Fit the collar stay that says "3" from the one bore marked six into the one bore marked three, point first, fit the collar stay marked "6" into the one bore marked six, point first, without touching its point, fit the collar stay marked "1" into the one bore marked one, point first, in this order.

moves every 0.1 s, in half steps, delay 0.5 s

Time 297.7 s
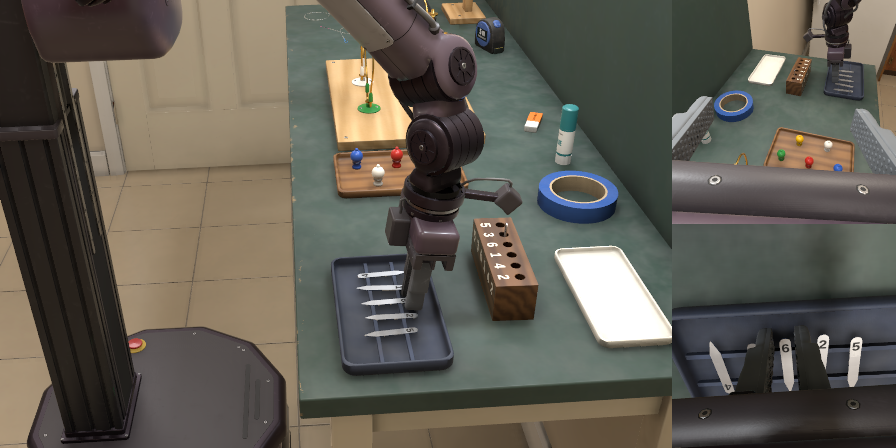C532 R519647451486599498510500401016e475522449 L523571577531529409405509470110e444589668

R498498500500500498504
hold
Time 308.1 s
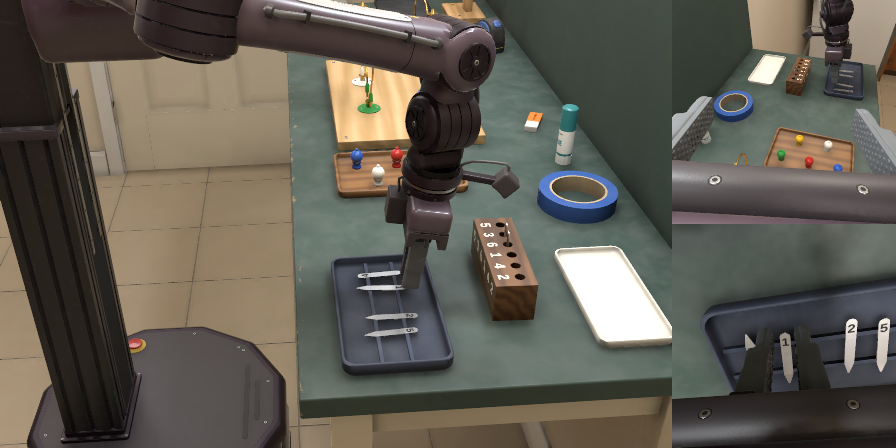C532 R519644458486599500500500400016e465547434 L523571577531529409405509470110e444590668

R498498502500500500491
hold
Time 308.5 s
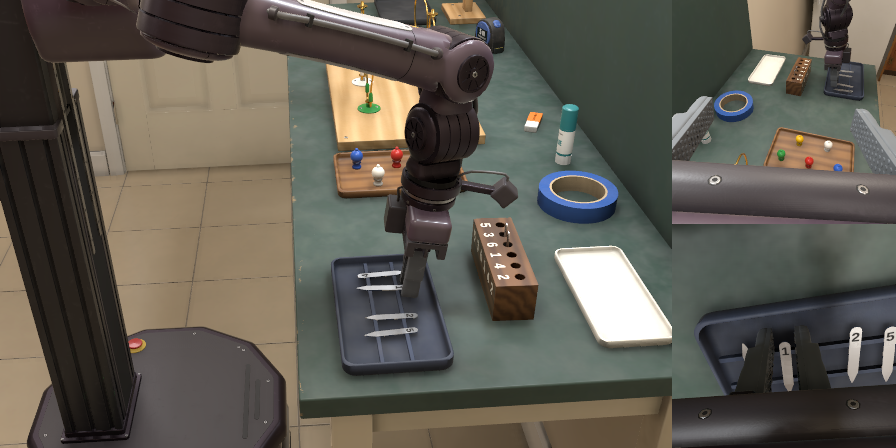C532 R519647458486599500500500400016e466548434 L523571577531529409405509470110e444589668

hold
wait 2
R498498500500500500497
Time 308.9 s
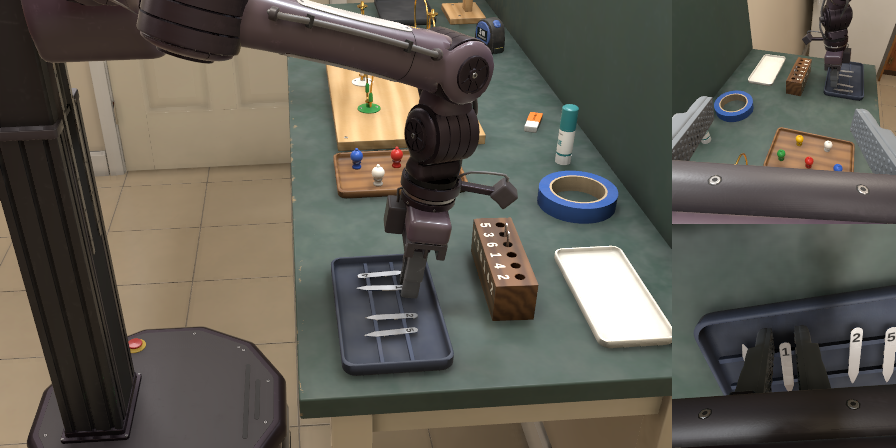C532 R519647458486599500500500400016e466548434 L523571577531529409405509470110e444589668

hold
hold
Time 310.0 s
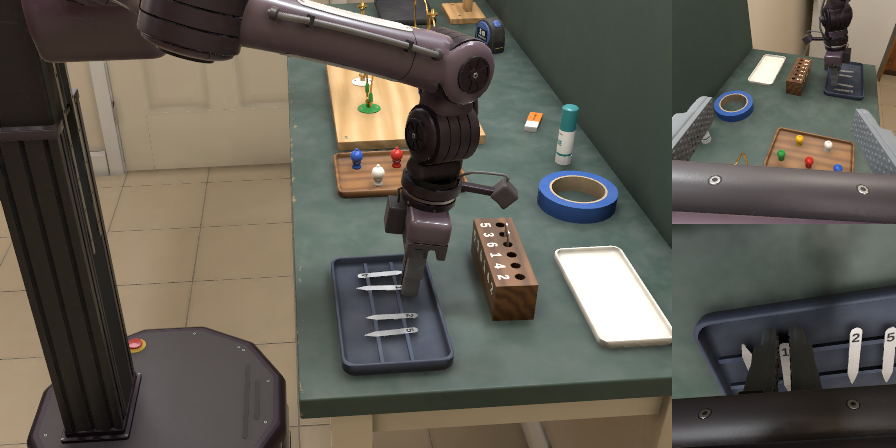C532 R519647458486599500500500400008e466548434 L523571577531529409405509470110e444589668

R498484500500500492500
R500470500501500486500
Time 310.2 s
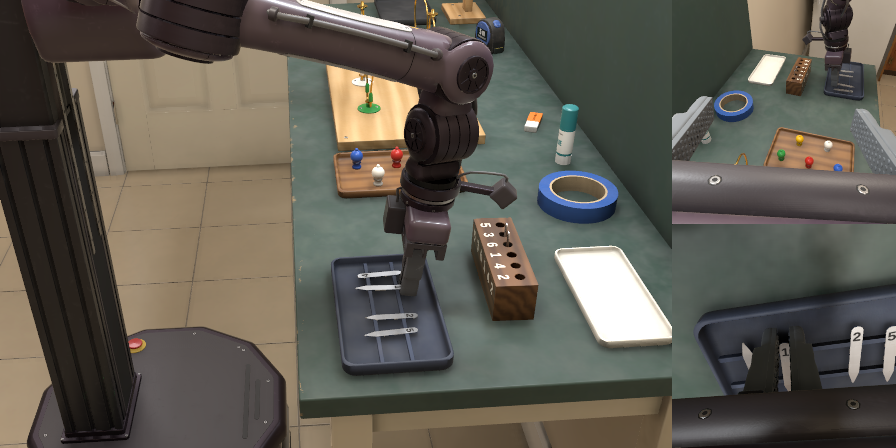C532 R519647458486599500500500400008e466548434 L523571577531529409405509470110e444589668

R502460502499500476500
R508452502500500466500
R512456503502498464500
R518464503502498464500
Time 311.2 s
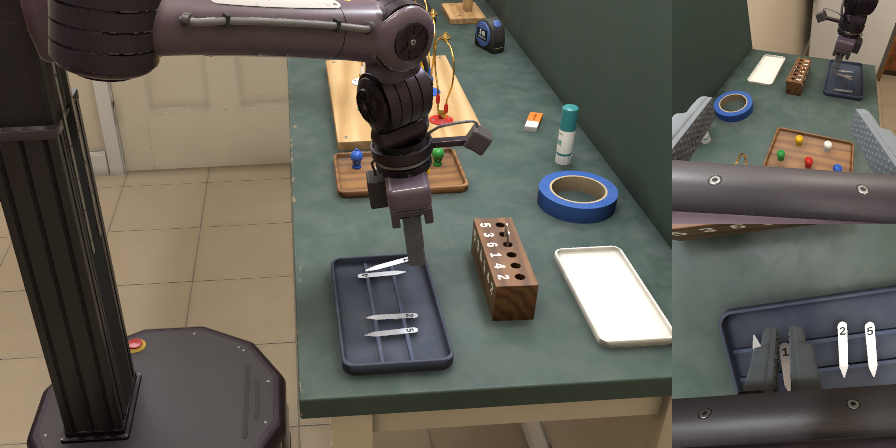C532 R523634458521598501501500400008e443549424 L523571577531529409405509470110e444589668

R522470503502500462500e444518501
R522472503502498462500e446520503
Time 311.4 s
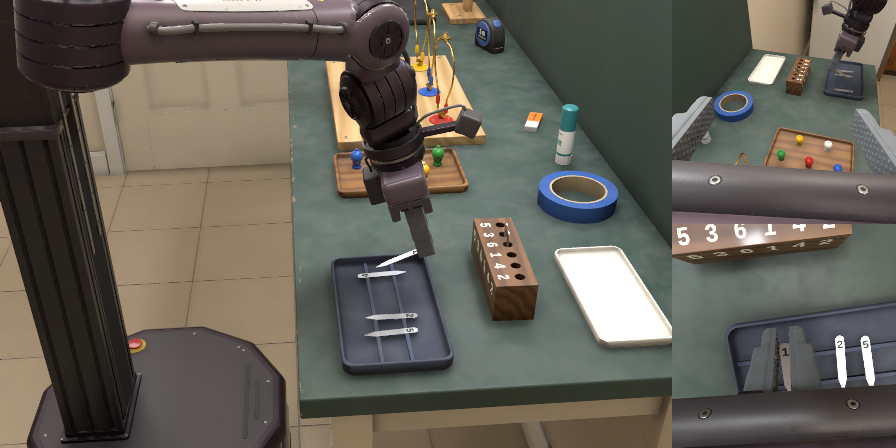C532 R525630458535594501501500400008e435551422 L523571577531529409405509470110e444589668

R522476503500498462500e454516503
R522478503500500462500
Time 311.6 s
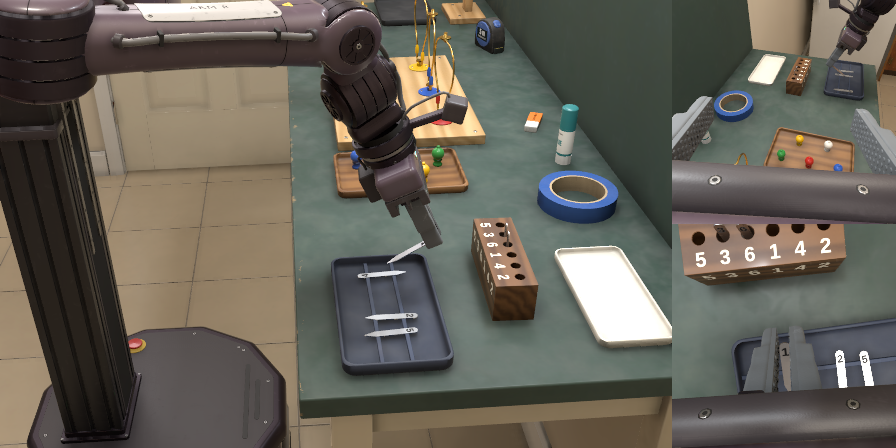C532 R527627458547588501502501400008e428553422 L523571577531529409405509470110e444589668

R522482503502500464500
R522484503502500462500e496488500
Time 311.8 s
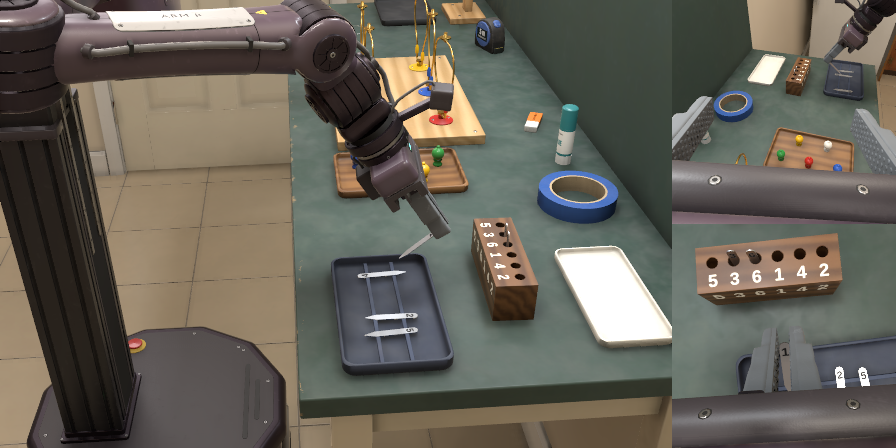C532 R530624458559581501502501400008e422555422 L523571577531529409405509470110e444589668

R522488501500500462500e518480497
R524492501500498462500e542480494
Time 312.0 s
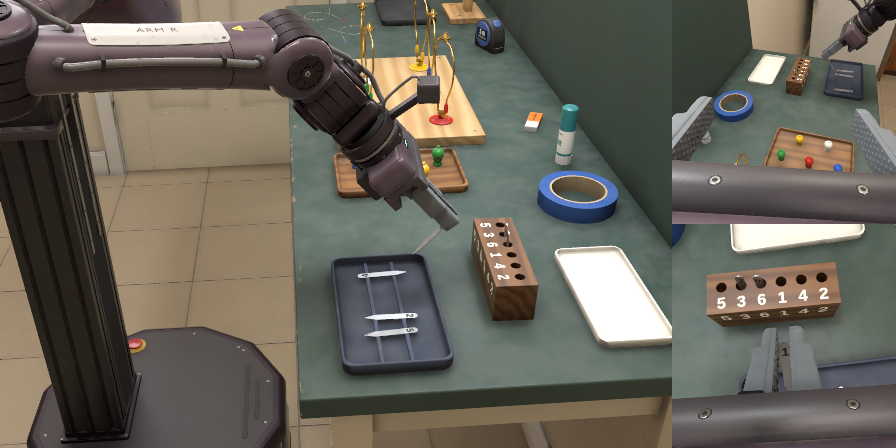C532 R533621459570571502502501400008e417557422 L523571577531529409405509470110e444590668

R526494501500498462500e564488494
R524498503500500462500e578498498
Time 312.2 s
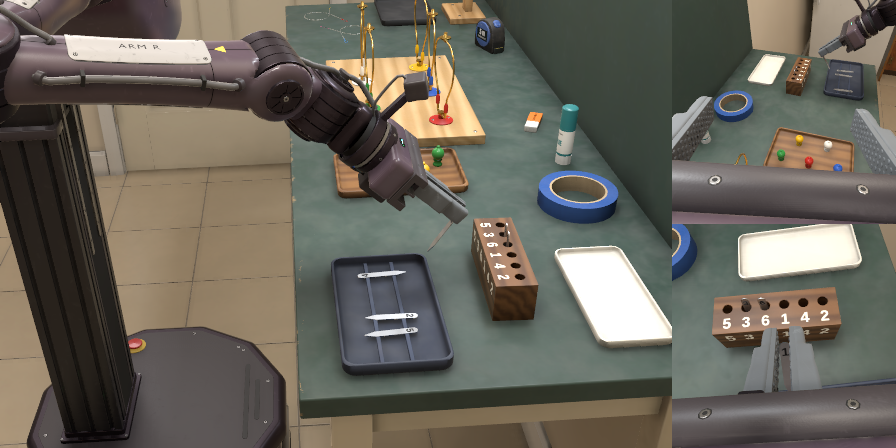C532 R535619459579561502502500400008e414557423 L523571577531529409405509470110e444590668

R522498503502500466500
R518498503502500472500
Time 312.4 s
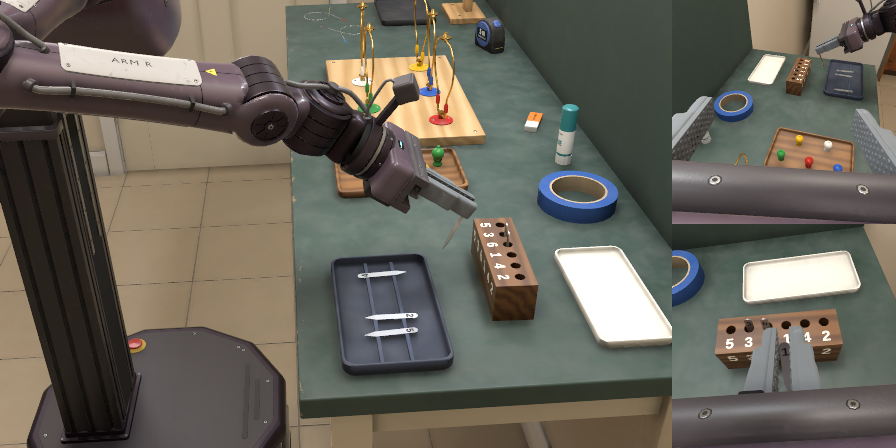C532 R538617459587549502502501400008e415555422 L523571577531529409405509470110e444589668

R508498502501500482500
R500498504
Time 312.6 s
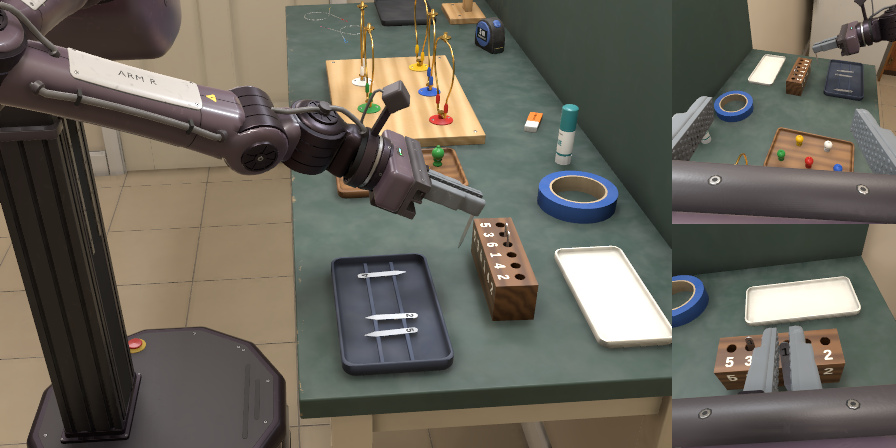C532 R541617459593537503503500400008e421553422 L523571577531529409405509470110e444589668

hold
hold
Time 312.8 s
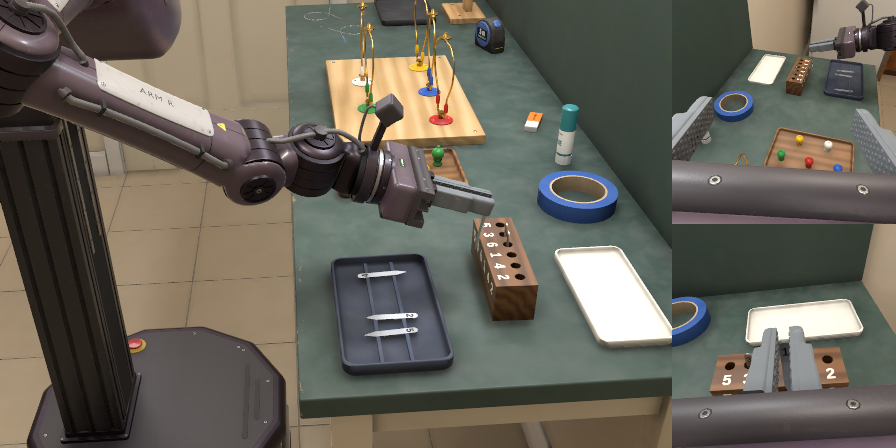C532 R544617459597524503503500400008e429554422 L523571577531529409405509470110e444589668

R510500503
R520502501498502500500
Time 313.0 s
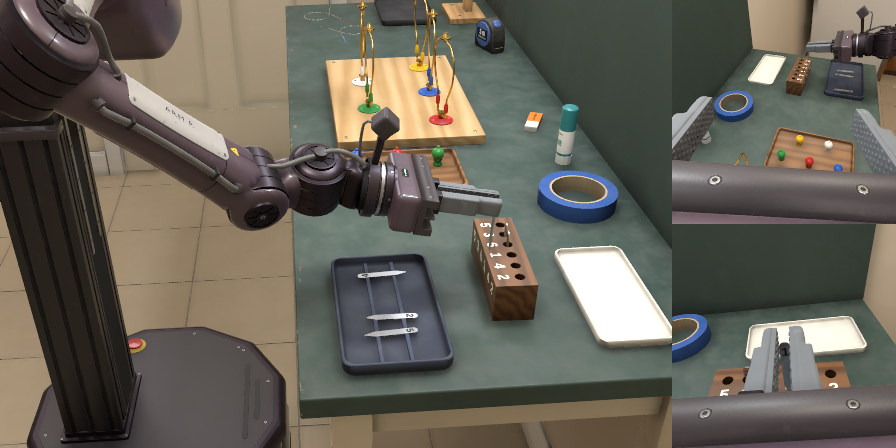C532 R546617459599515503503500400008e434555422 L523571577531529409405509470110e444589668

R526504501e518510505
R524508501e518512507
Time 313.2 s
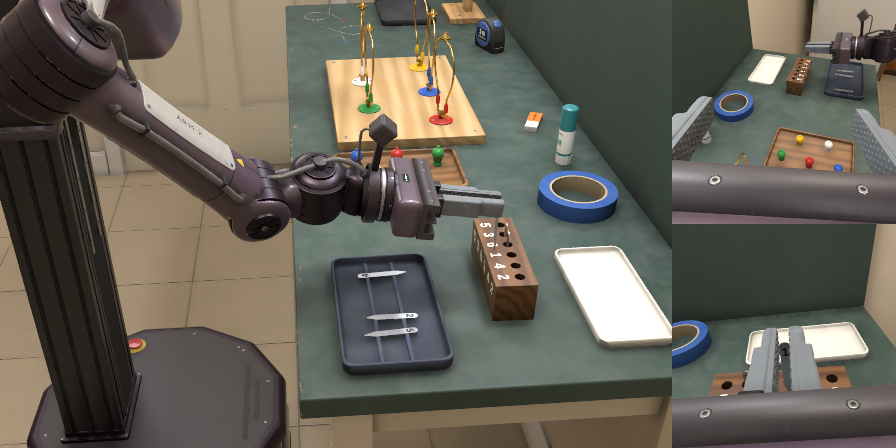C532 R546617459599514503503500400008e435555422 L523571577531529409405509470110e444589668

R512514501
R500520500
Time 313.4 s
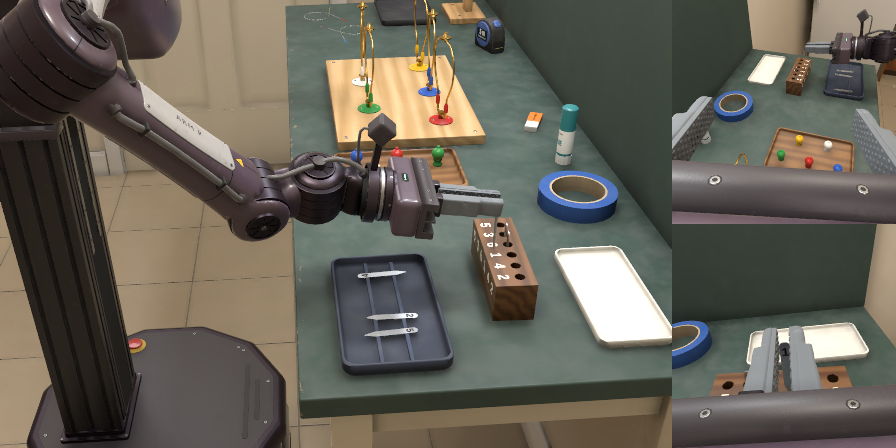C532 R546617459599514503503500400008e436555423 L523571577531529409405509470110e444589668

R498524502
R498526502
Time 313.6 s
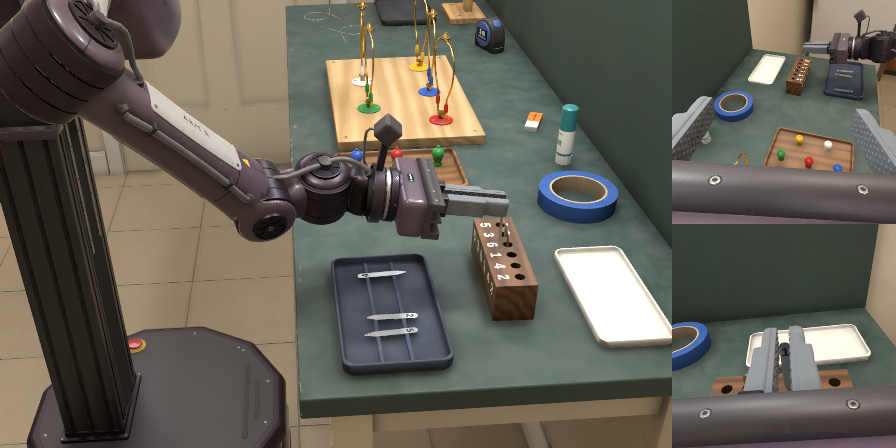C532 R549618459599514502502499400008e438557423 L523571577531529409405509470110e444590668

R498530500
R498532502
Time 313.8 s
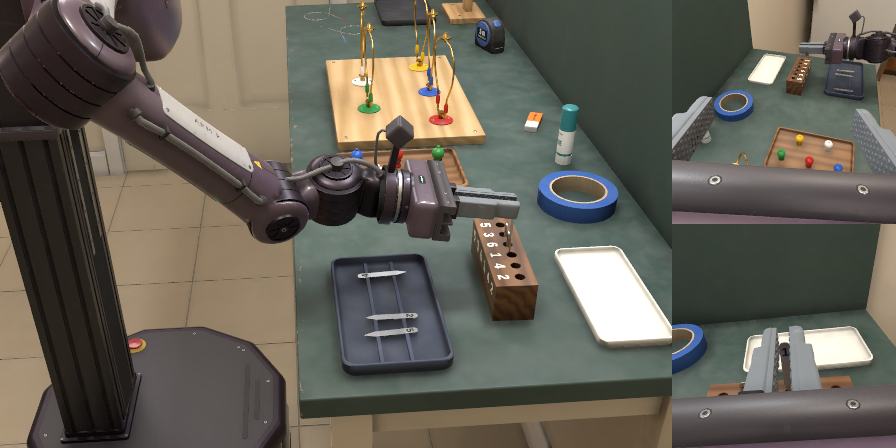C532 R551619459599514502502499400008e440558424 L523571577531529409405509470110e444589668

R498528500
R498518500500500500504
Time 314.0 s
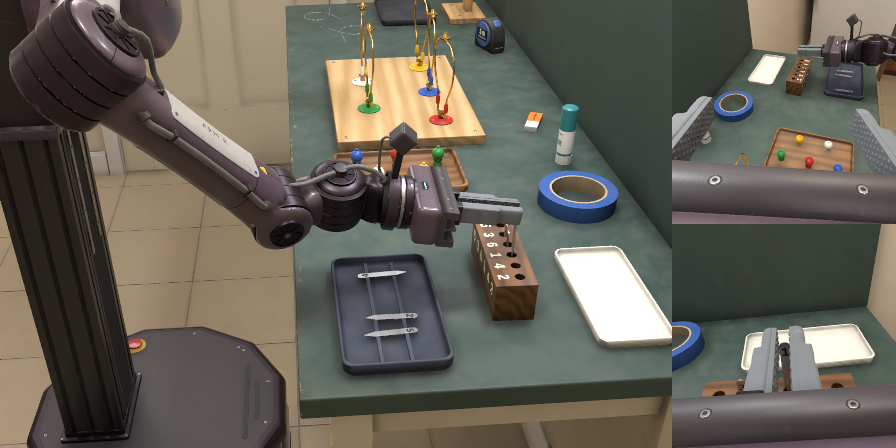C532 R551622459599514502502499400008e442559424 L523571577531529409405509470110e444589668

hold
hold
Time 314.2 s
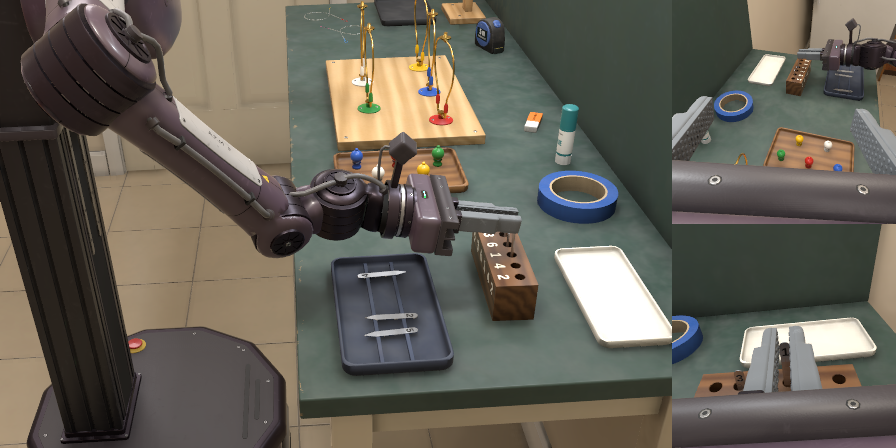C532 R551625459599514502502499400008e444560425 L523571577531529409405509470110e444589668

hold
hold
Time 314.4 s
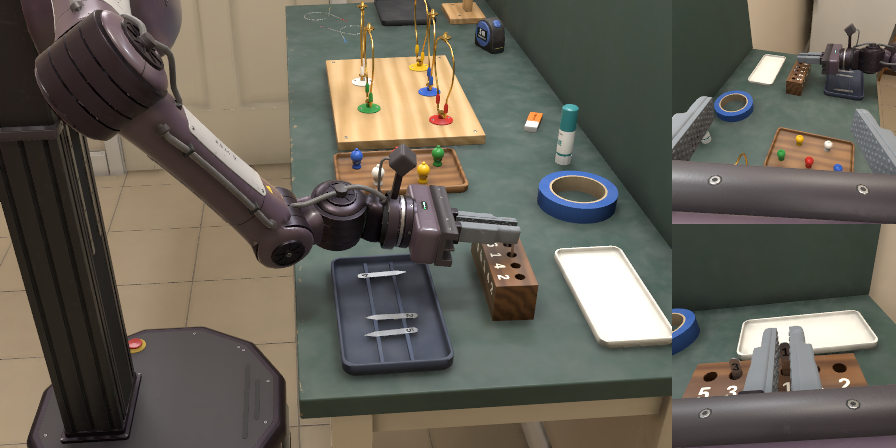C532 R551629459599514502502499400008e446562426 L523571577531529409405509470110e444589668

hold
hold
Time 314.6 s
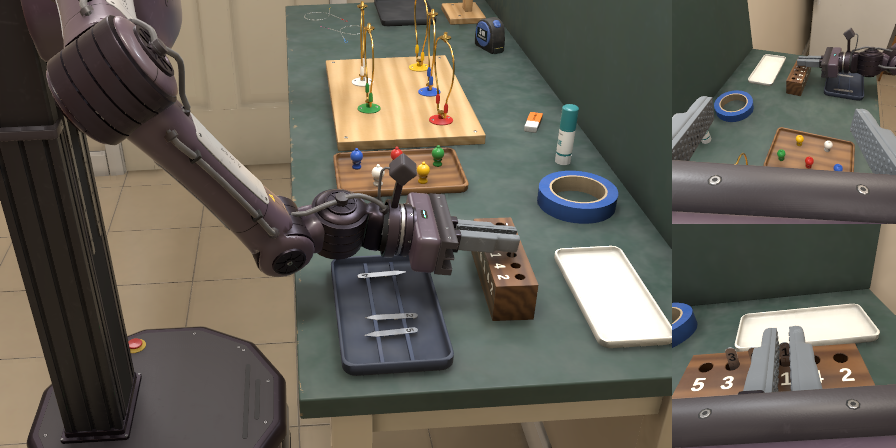C532 R551630459599514502502500400008e447563426 L523571577531529409405509470110e444589668

hold
R488494501500500502500
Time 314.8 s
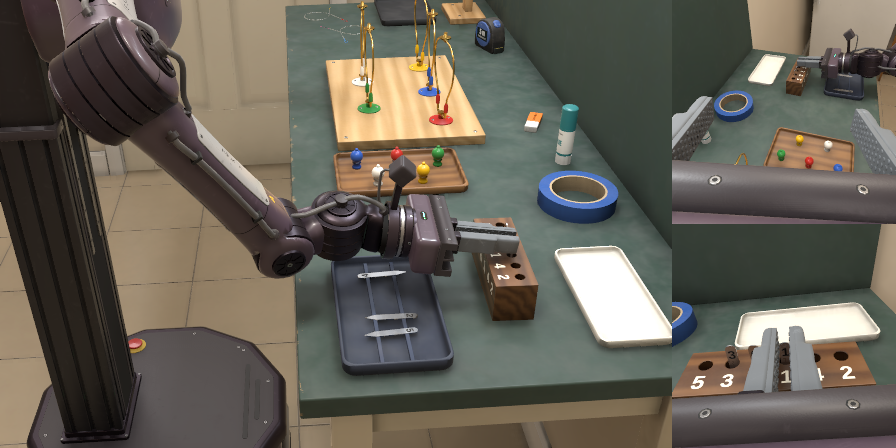C532 R551630459599514502502500400012e447563426 L523571577531529409405509470110e444589668

R478486501500500506538
R466468498499500514500
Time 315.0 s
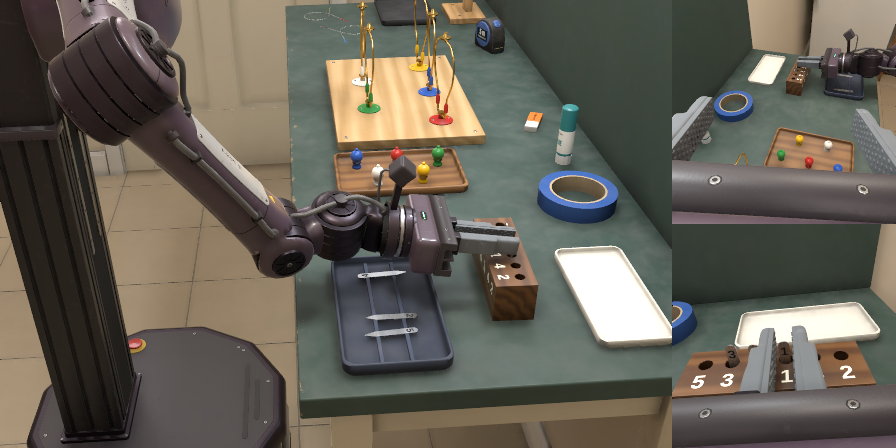C532 R551630459599514502502499400012e447563426 L523571577531529409405509470110e444589668

R454452499499500520500
R452440501501500526500
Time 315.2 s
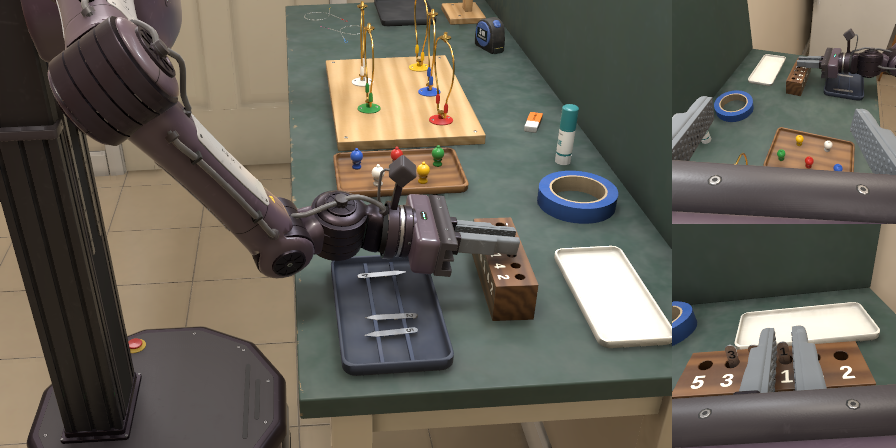C532 R551630459599514502502499400012e447563426 L523571577531529409405509470110e444589668

R458434502500500530500
R462434502498498530500
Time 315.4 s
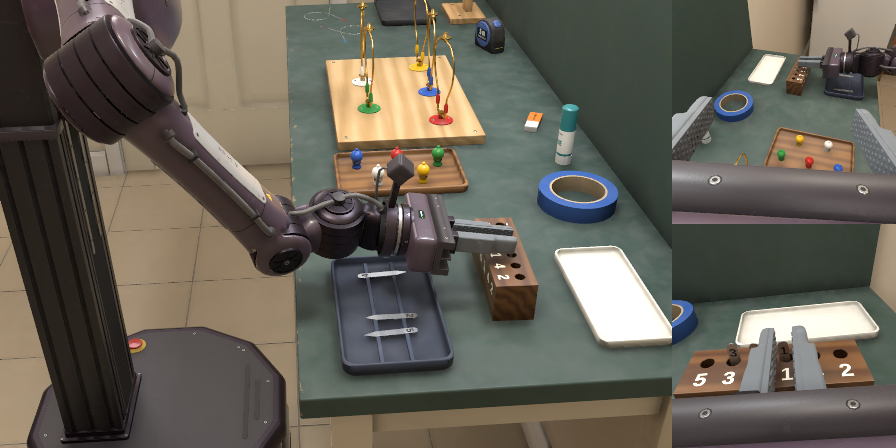C532 R549629459599516502502499400012e444561425 L523571577531529409405509470110e444589668

R466440502498498528500
R474456501499500522500
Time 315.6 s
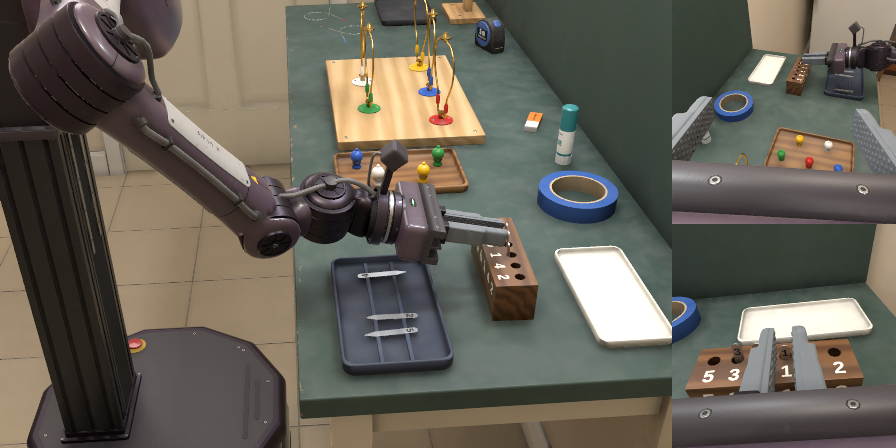C532 R545624459597524502502499400012e435556422 L523571577531529409405509470110e444589668

R482474499499500516500
R492488500
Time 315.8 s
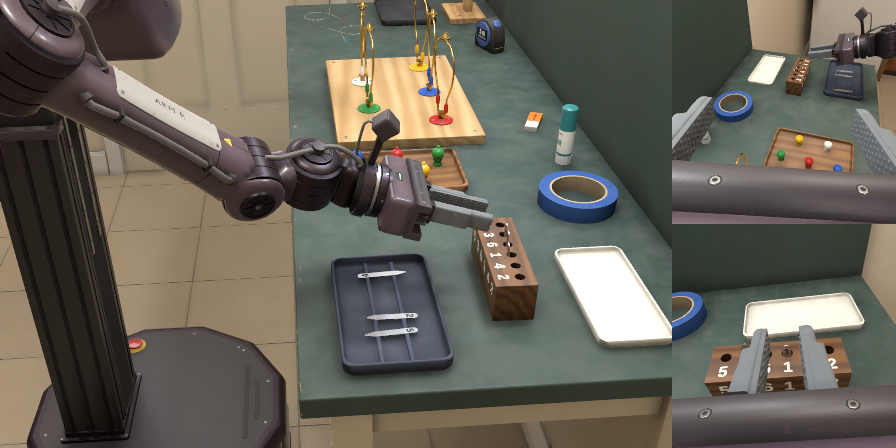C532 R540617459594534502502500400037e422551422 L523571577531529409405509470110e444589668

hold
R498498500
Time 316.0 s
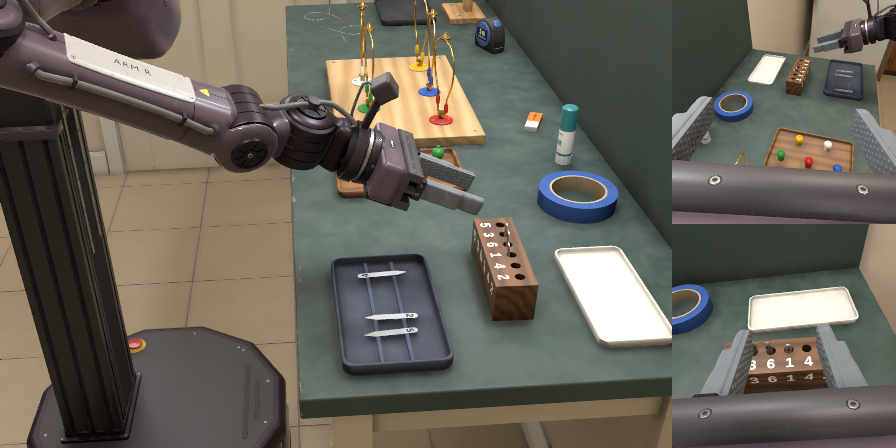C532 R536610459590544502503499400050e412548423 L523571577531529409405509470110e444589668

hold
hold
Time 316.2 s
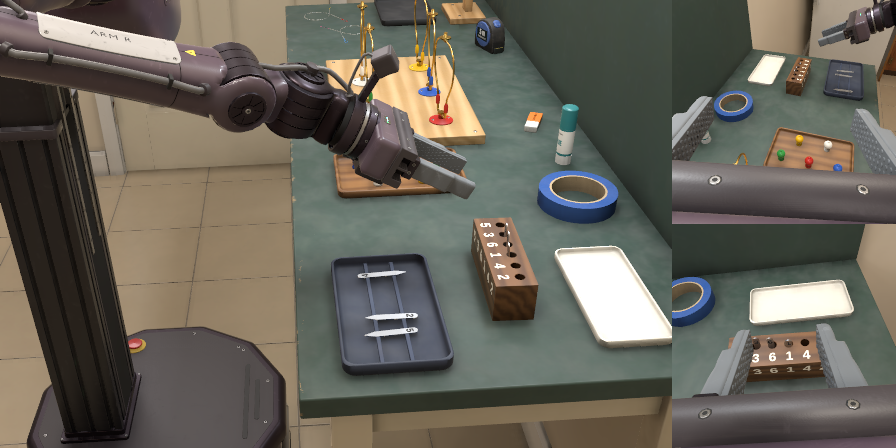C532 R534607459587549502503499400050e409548423 L523571577531529409405509470110e444589668

hold
hold
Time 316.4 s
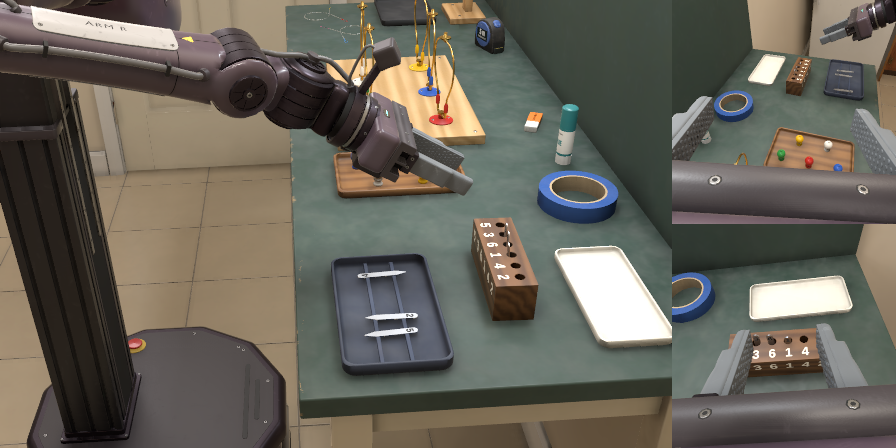C532 R534607459586550502503499400050e409548423 L523571577531529409405509470110e444589668

hold
hold
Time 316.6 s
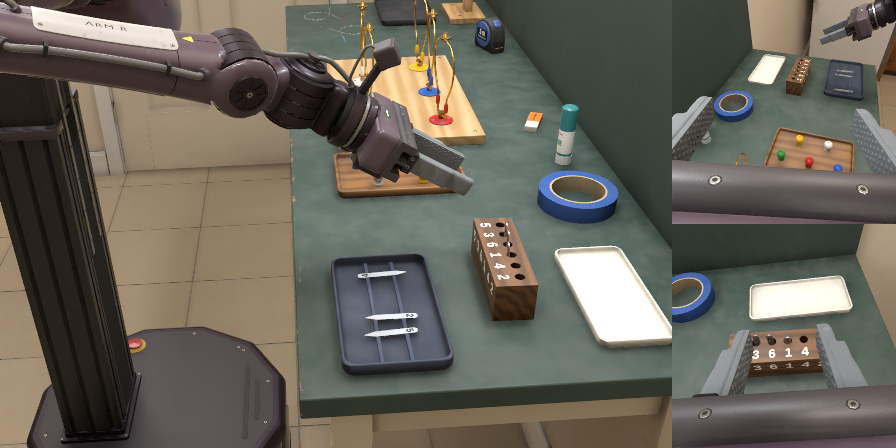C532 R534607459586550502503499400050e409548423 L523571577531529409405509470110e444589668

hold
hold
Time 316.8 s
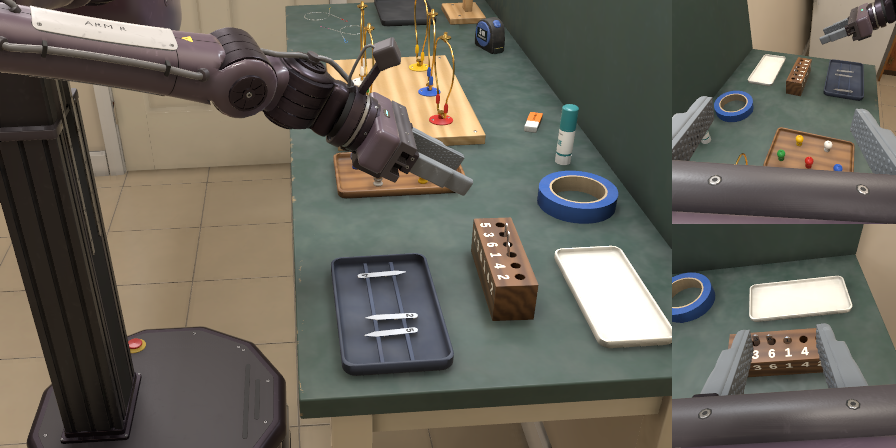C532 R534607459587550502503499400050e409548423 L523571577531529409405509470110e444589668

hold
hold
